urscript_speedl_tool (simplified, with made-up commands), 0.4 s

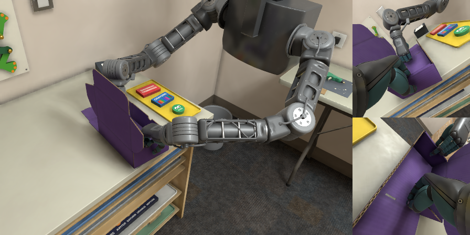R -174 743 876, -35 93 10, 53 29 -80, 0, tips 17 38 122, 20 51 120, 4 51 121, -13 56 122. L -30 705 729, -16 98 11, 71 19 -67, 7, tips 15 -31 124, 16 -63 126, 6 -43 72, -10 -40 66. Base. Camera 1577, 5 61 79, 100 -8 0

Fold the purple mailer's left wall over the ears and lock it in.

right: speedl(in_tool([-0.013, -0.016, -0.055, 0.00, 0.00, 0.00]), a=5)
right: rq_move(255)
right: set_thumb([-0.006, -0.075, 0.035])
right: set_index([-0.001, 0.023, 0.007])
right: set_middle([0.000, 0.004, 0.001])
right: set_ring([0.000, 0.005, 0.000])
left: speedl(in_tool([-0.002, -0.004, -0.056, 0.00, 0.00, 0.00]), a=5)
left: rq_move(197)
left: set_thumb([0.000, 0.018, 0.000])
left: set_index([-0.002, -0.019, 0.000])
left: set_middle([0.000, 0.001, 0.012])
left: set_ring([0.000, 0.000, 0.000])
set_base([0.000, 0.000, 0.000])
